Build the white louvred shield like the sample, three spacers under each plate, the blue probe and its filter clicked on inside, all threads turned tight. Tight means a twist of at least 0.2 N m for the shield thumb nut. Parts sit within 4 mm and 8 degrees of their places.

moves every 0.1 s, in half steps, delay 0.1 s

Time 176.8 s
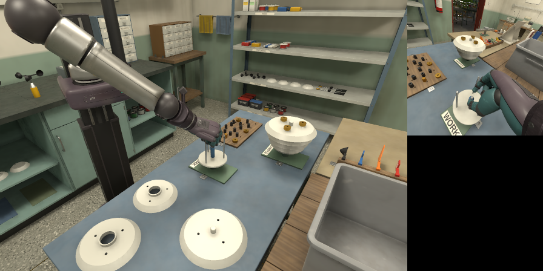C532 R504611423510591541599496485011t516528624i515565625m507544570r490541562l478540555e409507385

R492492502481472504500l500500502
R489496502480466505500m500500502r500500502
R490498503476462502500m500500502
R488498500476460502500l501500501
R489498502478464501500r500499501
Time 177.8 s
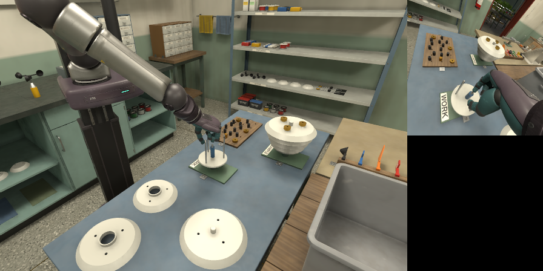C532 R501611422495598517596500526011t516528624i515565625m506543574r490540566l478539559e414500389

R498516501
R497516499
R496518500
R496522500i499502501
R497522502500500500500
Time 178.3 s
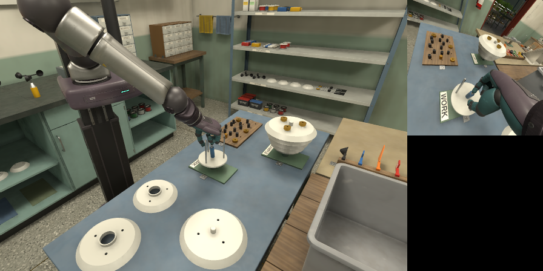C532 R501613422496598517596500527009t516528624i516562624m506543574r490540566l478539560e415502389

Ri499505502
Ri499507502
R492514502i498508503
Ri498509503
Ri498509502
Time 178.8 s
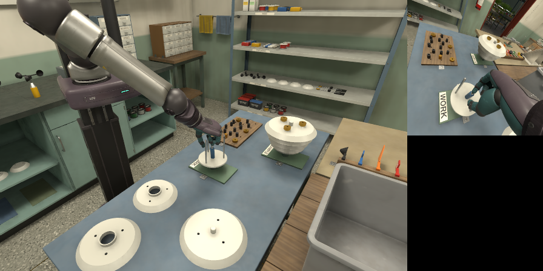C532 R501614422497599517596498527010t516528624i515563625m506543574r490540566l478539560e415504388

Ri499508502
R494512501
R495506503i499507501
R495502503
R497496502
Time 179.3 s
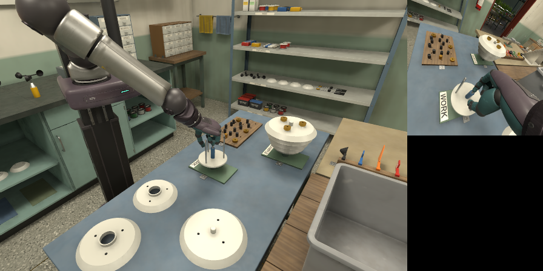C532 R501614422497598517596499527011t516528624i515566626m506543574r490540566l478539560e414503388

R497490502
R499484503
R498486504i500497500
Ri500495499
hold
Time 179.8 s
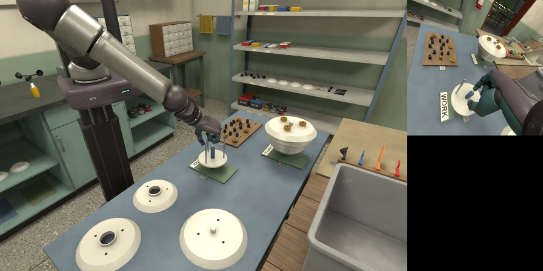C532 R501612422495598517596500527013t516528624i515569626m506543574r490540566l478539560e415501389

R497498499i500497499
hold
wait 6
R497488499
R497472499
R497446499
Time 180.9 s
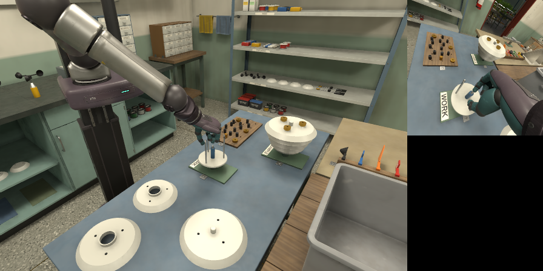C532 R501611422495598517596500527011t516528624i515566625m506543574r490540566l478539560e414501389

R498428504
R503426517503504501500
R509440536507508500500i500499500
R523468565512516500500t500505499i501494498m500500499r500500499l501500499
R534496591516524500500t500502500i501497500m500500501r499500500l501500500
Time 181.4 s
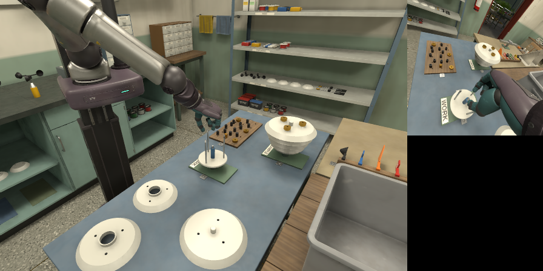C532 R502598425496598519597499524011t516528624i515565625m506543574r490540566l478539560e411492393

R539522609519530501500t500499501i500502501r500500501
R542536614518532499500i499504501r500500501
R540548613518532499500
R539554612519530496500
R538562610519528496500
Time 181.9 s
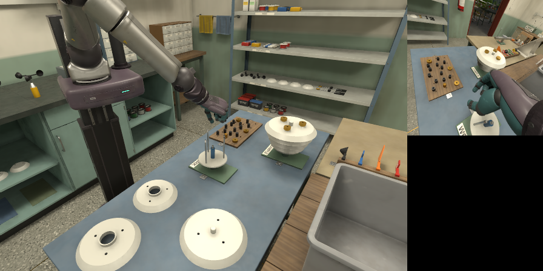C532 R511604448501595532600498503011t515528625i515566625m506543575r490540566l479539560e428490401

R536568606518528495500
R535576602516528496500
R532582597515526494500
R526586582511522496500
R520584562509518495500
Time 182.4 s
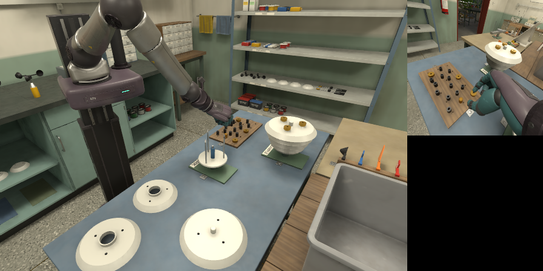C532 R520619470512590542598495483011t515528625i515566625m506543575r490540566l479539560e449504409

R511570540505510497500
R505552520503506498500
R500528507
hold
hold
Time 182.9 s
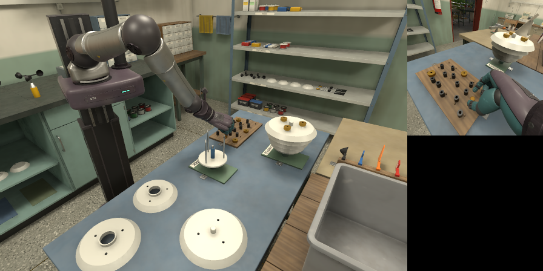C532 R522632477516588545597495476011t515528625i515566625m506543575r490540566l479539560e458520411

hold
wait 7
R497510499
R497520499t499506500i500495500
R499530498e502538492
R499530498499500498500t500506500i501495500
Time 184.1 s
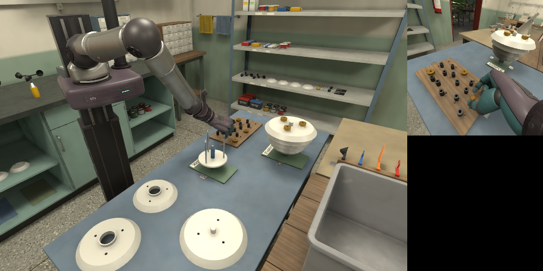C532 R522634477516588545597495476007t515531625i515563626m506543575r490540566l479539560e458522411

R497522499t500501500i500498500
Rt501505498i501495498m500500499r500500499l500500499
Rt501511496i501489496m500500497r500500497l500500497
Rt501515495i502486495
Rm500500497r500500497l501500497
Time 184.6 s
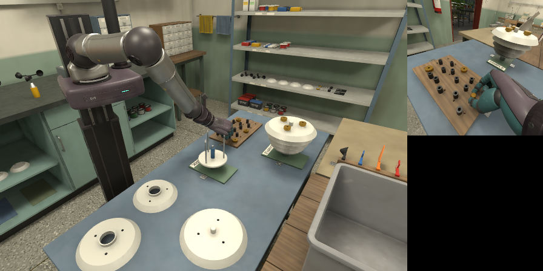C532 R522638477516588544597494476002t515535624i516560625m506543573r490540564l479539558e458527410

Rm500500497r500500497
R498492501m500500497r500500497l501501498
R498478501m500500497r500500497l500500498
R497454495
R493426483m500500497r500501497l500500498
R484406461500498500500
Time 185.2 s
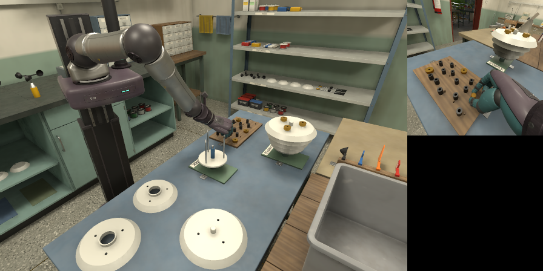C532 R522635477516588544597494476001t514535624i516559625m506544568r490540560l479540554e458524410

R477398435500496500500m500500497l500501498
R468402412m500500497r499501498
R465410398500496500500
R461418388500494500500
R459426385t503514496m500501499r500502499l500501499
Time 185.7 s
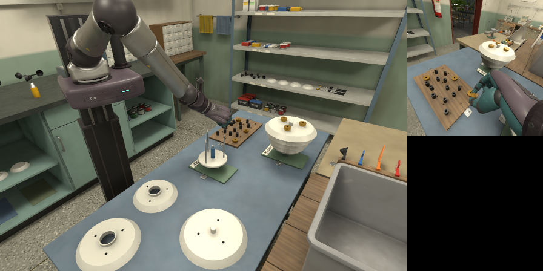C532 R518615463515588545597494478001t514535624i516559625m507544564r490542556l478541552e443505403

R459432380500494500500
R458440379500494500500
R460448378
R459458380500494500500
R465474398
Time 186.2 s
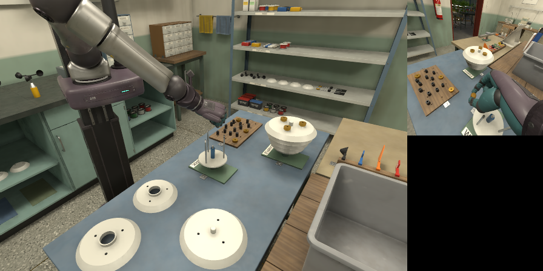C532 R510601438514588545598494482002t515535624i516559625m507545563r490543556l478542551e417498391

R473498425
R484528456
R492558482
R497570495
R498562501
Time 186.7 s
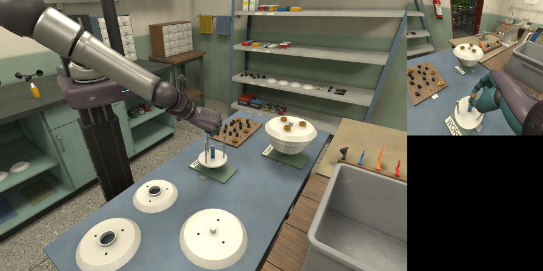C532 R505602423513588546598495483002t515535624i516559625m507545563r490543556l478542551e404505385

R498542501500500500500
hold
R498508501
hold
hold
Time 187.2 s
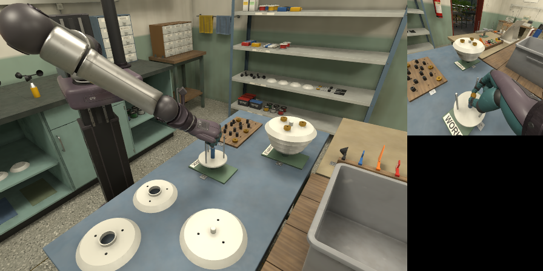C532 R505611423512588546598495484002t515535624i516559625m507545563r490543556l478542551e405512382

R498498501
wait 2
R499500503
R499504503
R499508503
R499512503
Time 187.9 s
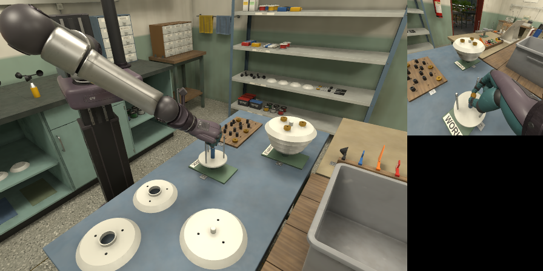C532 R505612423512588546598495484002t515535624i516559625m507545563r490543556l478542551e406512382

R498512501
R498512501
R498508501
hold
hold
